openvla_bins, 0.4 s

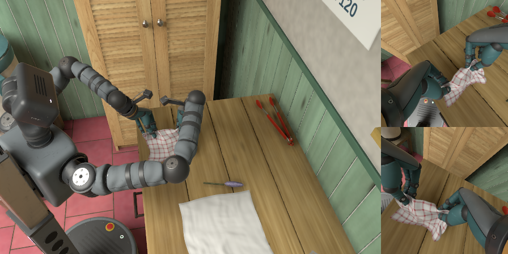R -40 10 1234, -17 82 54, -11 -56 82, 1, tips 15 33 125, 25 47 124, 4 53 125, -12 54 120, -28 49 110. L -137 23 1223, 41 84 34, -14 43 -89, 0, tips 15 -33 125, 21 -48 125, 4 -48 125, -12 -51 121, -28 -49 109. Camera 1879, 0 -66 -75

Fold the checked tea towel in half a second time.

123 121 170 105 128 123 0 128 128 128 128 128 128 128 128 128 128 128 128 128 128 128 123 121 169 112 135 131 0 128 128 128 128 128 128 128 128 128 128 129 128 128 128 128
